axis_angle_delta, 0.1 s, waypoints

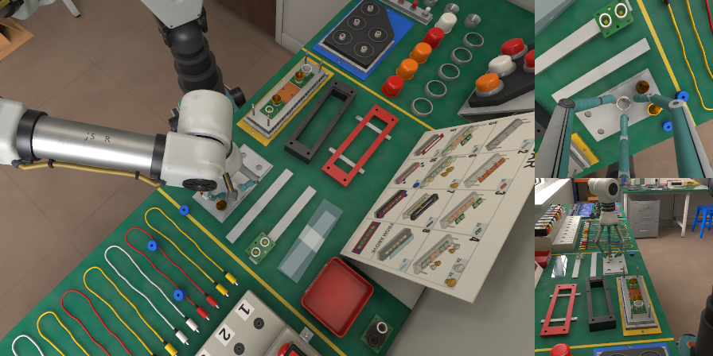R 509 -107 821, 0 0 -100, -64 -77 0, 40, tips 0 -27 199, 23 13 200, -23 13 200. Base. Camera 757 -139 1483, -31 17 -93, 50 87 -1

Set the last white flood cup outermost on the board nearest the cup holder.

position: 0.0 0.1 -0.9; rotation: -0.83 0.00 0.55 0.1; gripper: 2.3; thumb: 0.0 0.9 0.0; index: -0.9 -0.5 0.0; middle: 0.9 -0.5 0.0
base: 0.0 0.0 0.0
